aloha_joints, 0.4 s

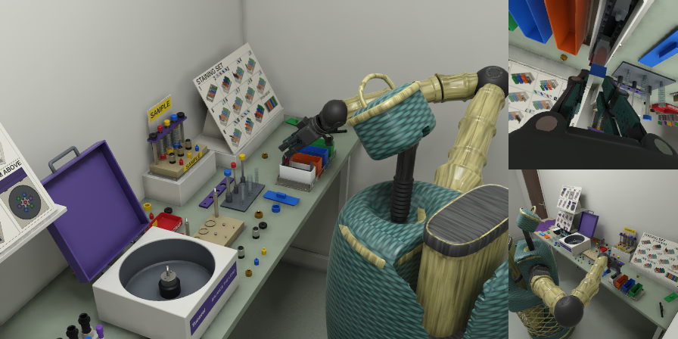R joints 148 63 39 131 -106 -46 47, 684 -258 937, 67 22 -71, -39 92 -9, 25. Torso joints 432. Base. Camera -598 977 1922, 66 -55 -52, -65 -76 -2
[2.588, 1.102, 0.688, 2.285, -1.842, -0.803, 0.824, 0.23, 0.432, 0.000, 0.000, 0.000]

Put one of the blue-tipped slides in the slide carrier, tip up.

[2.579, 1.129, 0.680, 2.272, -1.810, -0.775, 0.807, 0.19, 0.432, 0.000, 0.000, 0.000]
